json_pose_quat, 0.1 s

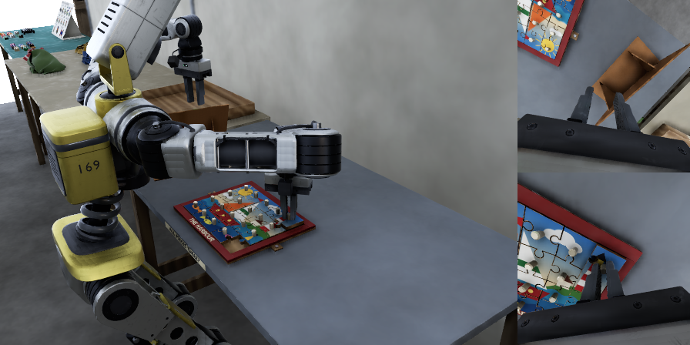R 368 -185 837, 0 1 -100, 66 -75 0, 10. L 324 225 1050, 0 0 -100, -29 96 0, 34. Base. Camera -243 -1065 1486, 46 77 -44, 85 -53 -4
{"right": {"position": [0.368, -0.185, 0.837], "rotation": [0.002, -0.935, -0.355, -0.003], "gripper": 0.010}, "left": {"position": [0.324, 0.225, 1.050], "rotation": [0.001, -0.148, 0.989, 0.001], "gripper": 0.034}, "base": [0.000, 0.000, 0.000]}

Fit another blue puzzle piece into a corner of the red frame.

{"right": {"position": [0.369, -0.186, 0.835], "gripper": 0.000}}
